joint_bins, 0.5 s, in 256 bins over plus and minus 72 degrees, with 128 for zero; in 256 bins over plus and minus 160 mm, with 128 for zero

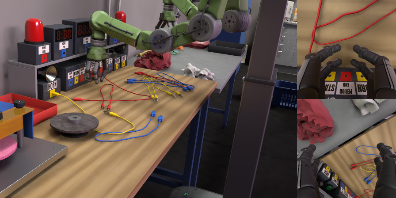R joints 29 -16 92 42 109 161 -70, 441 -400 189, 0 0 -100, -87 50 0, 126, tips 18 -74 147, 18 74 147, -18 74 147, -18 -74 147. L joints -5 7 46 50 135 126 51, 568 152 44, 2 0 -100, -1 100 0, 24, tips 18 21 147, 18 -20 147, -18 -18 147, -18 18 147. Torso joints 757. Base. Camera -148 1423 461, 32 -89 -32, -93 -37 9

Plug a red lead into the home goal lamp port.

128 128 128 128 128 128 128 255 128 128 128 128 128 128 128 128 128 128 128 128 128 121 135 132 124 134 124 50 128 127 128 128 129 128 128 128 128 128 128 128 128 128 128 128
